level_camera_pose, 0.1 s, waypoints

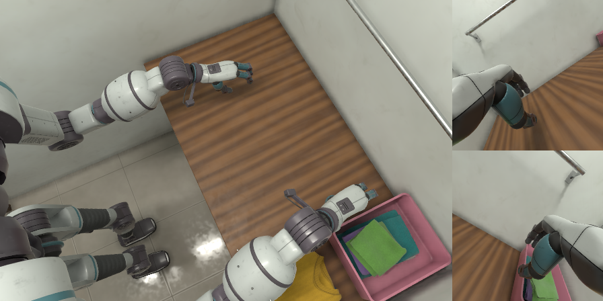R 349 930 171, 33 93 16, 84 -37 40, 60, tips 21 17 153, 30 98 154, 5 98 155. L 41 1005 601, 46 87 15, -83 48 -27, 60, tips 21 -18 153, 30 -98 155, 6 -98 154. Base. Camera 1148, 0 94 33, 100 0 0
R587733293533593516584463540060t500500500i500500500m500500500 L510751400546587515417548473060t500500500i500500500m500500500 B500500500

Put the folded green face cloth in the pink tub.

R577733296536592517583461539060t500501500 L510752400546587514417549474060
